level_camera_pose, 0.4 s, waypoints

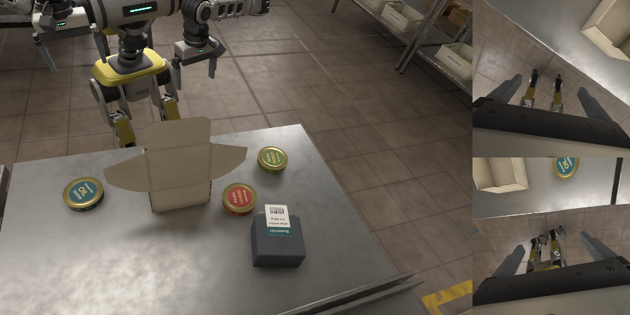R -351 456 686, 11 99 -3, -91 9 -41, 110. L -62 536 777, 0 100 0, -78 0 -63, 110. Base. Camera 745, 9 75 66, 99 -12 0
R412614422511599497409509459110 L484634444500600500422500437110 B500500500

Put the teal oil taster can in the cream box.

R403618415522597500406521473110
